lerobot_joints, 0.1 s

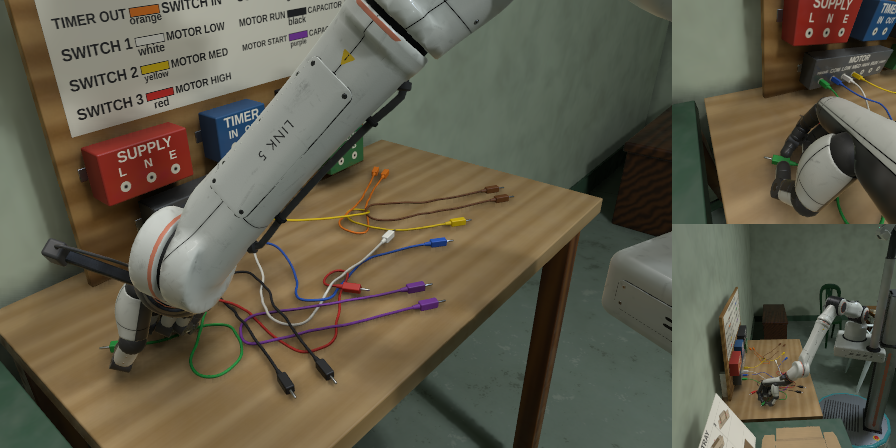R joints -66 62 74 121 -46 -12, 499 664 7, 19 44 -88, 91 -41 0, 0, tips 24 52 154, 26 79 157, 9 64 89, -14 61 79, -31 59 72. Torso joints 576. Base. Camera -145 654 497, 79 -37 -48, -44 -90 -4
{"j1.pos": -66.2, "j2.pos": 61.9, "j3.pos": 74.4, "j4.pos": 121.2, "j5.pos": -46.1, "j6.pos": -12.0, "grip.pos": 0, "thumb_x.pos": 23.7, "thumb_y.pos": 51.8, "thumb_z.pos": 154.1, "index_x.pos": 25.8, "index_y.pos": 79.3, "index_z.pos": 157.0, "middle_x.pos": 9.3, "middle_y.pos": 63.9, "middle_z.pos": 88.6, "ring_x.pos": -14.1, "ring_y.pos": 61.3, "ring_z.pos": 79.2, "little_x.pos": -31.1, "little_y.pos": 59.2, "little_z.pos": 71.7, "t1.pos": 576.2, "forward.pos": 0.0, "left.pos": 0.0, "turn_left.pos": 0.0}

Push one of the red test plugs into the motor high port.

{"j1.pos": -66.1, "j2.pos": 62.6, "j3.pos": 74.0, "j4.pos": 120.7, "j5.pos": -45.8, "j6.pos": -11.6, "grip.pos": 0, "thumb_x.pos": 25.6, "thumb_y.pos": 61.9, "thumb_z.pos": 150.0, "index_x.pos": 27.8, "index_y.pos": 69.3, "index_z.pos": 151.9, "middle_x.pos": 9.3, "middle_y.pos": 64.3, "middle_z.pos": 88.2, "ring_x.pos": -14.7, "ring_y.pos": 61.9, "ring_z.pos": 78.6, "little_x.pos": -31.0, "little_y.pos": 60.2, "little_z.pos": 71.8, "t1.pos": 576.2, "forward.pos": 0.1, "left.pos": -0.1, "turn_left.pos": 0.0}
